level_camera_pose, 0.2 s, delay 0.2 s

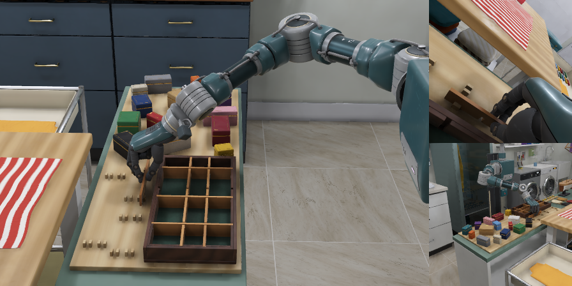R -158 808 1339, -9 100 1, -100 -9 2, 0, tips 15 39 124, 24 54 126, 7 54 125, -9 40 61, -20 38 54. Base. Camera 1647, 0 47 88, 100 -1 0
R460702585491600501400491502000t500500500i500500500m500500500r500500500l500500500 B500500500

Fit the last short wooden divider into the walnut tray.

R462691584491600501401491508000t502519492i497489496m499492496l500500501
